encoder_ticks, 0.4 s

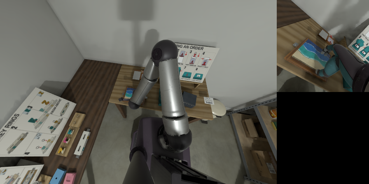R joints -25 54 32 130 54 -63 -20, 353 257 883, 13 3 -99, 99 5 13, 62, tips 15 7 124, 23 84 125, 6 84 125, -10 41 64, -22 40 57. Torso joints 766. Base. Camera 6 167 1633, 47 8 -88, 18 -98 0
1764,2657,2415,3528,2663,1330,1818,62,15,7,124,23,84,125,6,84,125,-10,41,64,-22,40,57,766,0,0,2048

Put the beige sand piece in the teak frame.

1832,2477,2476,3523,2894,1506,1587,61,15,9,124,23,84,125,6,84,125,-10,41,66,-22,40,59,766,0,0,2048
